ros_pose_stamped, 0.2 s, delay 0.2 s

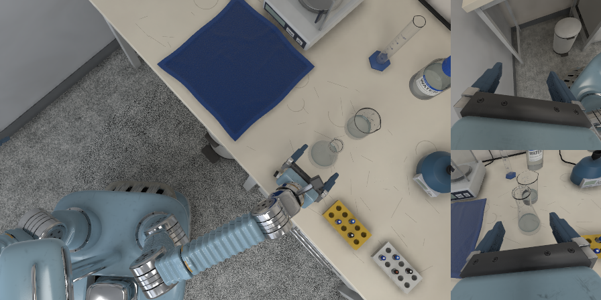R 276 -615 1017, 64 -57 -52, -66 -75 1, 94. L 351 256 955, 60 -43 -67, -78 -48 -40, 94. Camera 132 -379 2045, 16 0 -99, 5 -100 1
right_pose: {position: {x: 0.2760, y: -0.6149, z: 1.0171}, orientation: {x: 0.817, y: -0.307, z: 0.455, w: 0.175}}
right_gripper: {position: 0.0938}
left_pose: {position: {x: 0.3513, y: 0.2556, z: 0.9550}, orientation: {x: 0.758, y: -0.511, z: 0.406, w: 0.012}}
left_gripper: {position: 0.0940}

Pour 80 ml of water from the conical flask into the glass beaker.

right_pose: {position: {x: 0.2462, y: -0.5881, z: 1.0474}, orientation: {x: 0.818, y: -0.307, z: 0.454, w: 0.174}}
left_pose: {position: {x: 0.3513, y: 0.2556, z: 0.9550}, orientation: {x: 0.757, y: -0.511, z: 0.407, w: 0.012}}
